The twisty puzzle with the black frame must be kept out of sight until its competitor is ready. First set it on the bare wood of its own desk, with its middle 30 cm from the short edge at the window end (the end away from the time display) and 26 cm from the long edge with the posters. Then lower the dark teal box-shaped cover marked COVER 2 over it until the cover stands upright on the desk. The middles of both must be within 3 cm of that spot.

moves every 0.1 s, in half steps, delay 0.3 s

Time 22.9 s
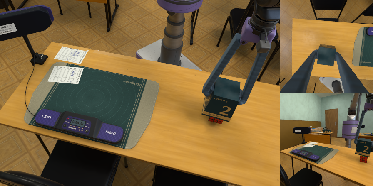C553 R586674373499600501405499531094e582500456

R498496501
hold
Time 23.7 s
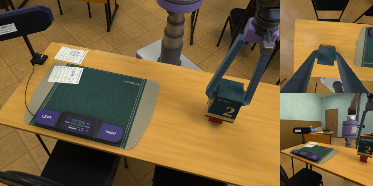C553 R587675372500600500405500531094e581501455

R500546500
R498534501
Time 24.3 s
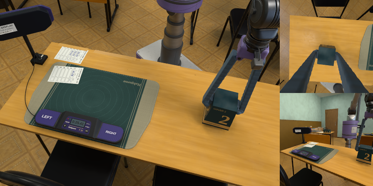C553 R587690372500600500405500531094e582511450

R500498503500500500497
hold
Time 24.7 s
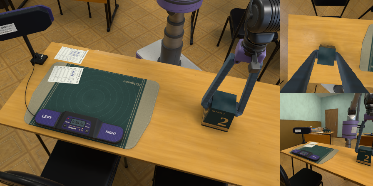C553 R587692372501600500405501531094e582511450

hold
R498498501500500500522
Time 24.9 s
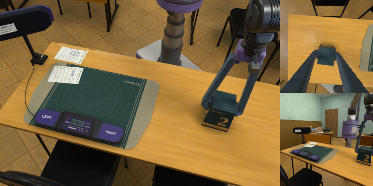C553 R587692372500600500405500531094e582511450

hold
R500498500
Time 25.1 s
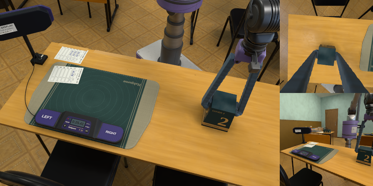C553 R587692372500600500405500531094e582511450

hold
R498492501500500500520
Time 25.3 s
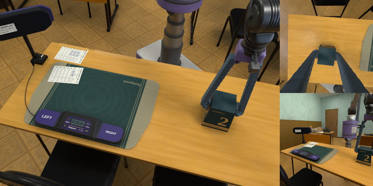C553 R587693372501600500405500531116e582512450

R498482501
R498464501500500500508
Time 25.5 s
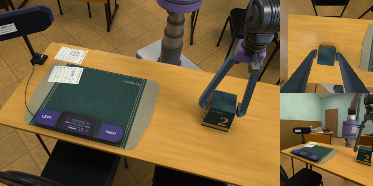C553 R588693372500600500405500531116e582512449

R500444503
R500426503500500500505
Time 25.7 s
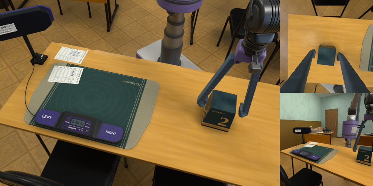C553 R587691372500600500405500531136e582511450

R498414501
R498412501501500502504
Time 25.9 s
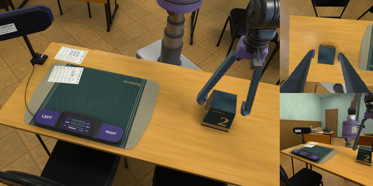C553 R587686372500600500405500531140e582507452

R498420501
R500438503
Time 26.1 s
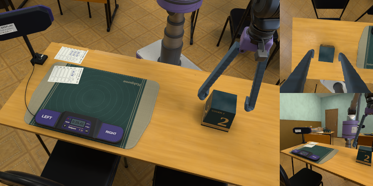C553 R587677372500600499405501531145e581501455

R498458501
R498476501
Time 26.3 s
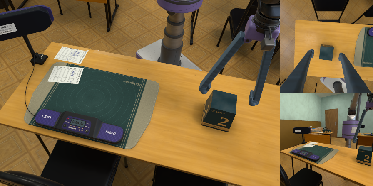C553 R587668372500600499405500531149e582496458

R500490500
hold
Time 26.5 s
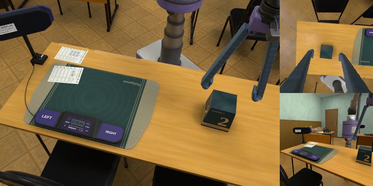C553 R587664372500600500405500531149e581494460

hold
hold
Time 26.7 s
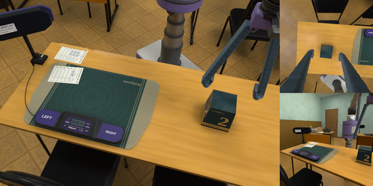C553 R588663372500600500405500531149e581494460

hold
hold
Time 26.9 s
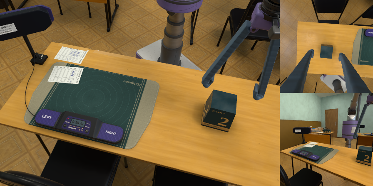C553 R588663372500600500405500531149e582494460

hold
hold
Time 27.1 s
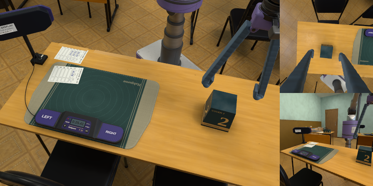C553 R588663372500600500405500531149e582494460

hold
hold
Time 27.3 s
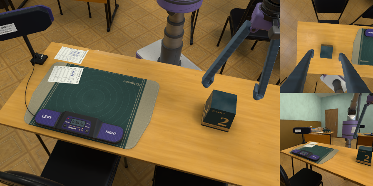C553 R588663372500600500405500531149e582494460

hold
hold
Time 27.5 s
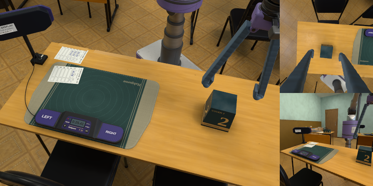C553 R588663372500600500405500531149e582494460

hold
hold
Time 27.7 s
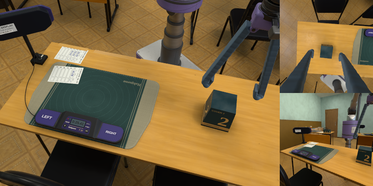C553 R588663372500600500405500531149e582494460

done
